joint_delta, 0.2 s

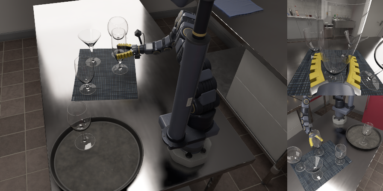R joints -7 23 19 21 73 25 25, 501 138 151, 34 93 -14, 94 -34 -1, 57. Camera -426 373 846, 64 -26 -72, -33 -94 4

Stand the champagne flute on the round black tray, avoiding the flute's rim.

R523486493526447494452490
